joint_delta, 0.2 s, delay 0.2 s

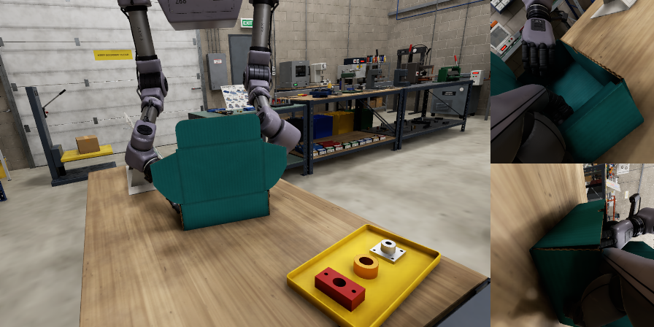R joints -14 -2 82 64 -47 -151, 354 -114 34, 72 9 -69, -11 99 2, 5, tips 15 44 123, 22 63 124, 5 64 124, -12 64 121, -32 65 110. L joints -5 -8 77 31 -68 -98, 323 101 18, 7 1 -100, -10 99 0, 58, tips 15 -9 125, 24 -82 125, 5 -81 125, -13 -76 121, -34 -76 109. Torso joints 696. Base. Camera 1075 19 378, -95 8 -30, 11 99 -7

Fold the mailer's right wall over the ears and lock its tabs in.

R510504472523506475495t502507498i501501500m500501500r500499499l500500500 L499495490482510500498t500499501i500503500m500500500r500500500l500500500 T499 B500500500
